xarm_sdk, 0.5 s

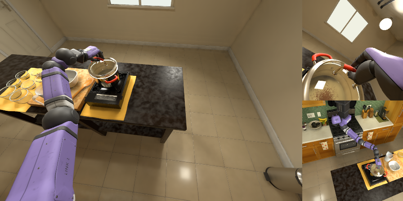R 294 761 1244, 31 26 -91, 72 57 40, 0, tips 15 41 122, 21 57 122, 4 53 123, -13 57 119, -28 54 107. Base. Head 55 58. Camera 240 56 1678, 30 43 -85, 82 -57 0
arm.set_servo_cartesian([294.1, 761.3, 1243.8, 156.1, -0.3, 128.5])
arm.set_gripper_position(0)
arm.move_thumb(14.8, 41.1, 121.6)
arm.move_index(20.8, 57.3, 121.7)
arm.move_middle(3.8, 52.9, 122.8)
arm.move_ring(-12.6, 57.3, 118.5)
arm.move_little(-27.6, 53.9, 106.8)
base.move(0.0, 0.0, 0.0)
head.move(54.9, 57.9)

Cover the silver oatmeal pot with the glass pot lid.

arm.set_servo_cartesian([294.9, 760.1, 1235.9, 157.8, -0.9, 128.5])
arm.move_thumb(15.8, 60.0, 112.7)
arm.move_index(20.0, 49.6, 119.4)
arm.move_middle(4.0, 48.0, 120.3)
arm.move_ring(-12.5, 56.9, 118.4)
head.move(54.8, 58.0)
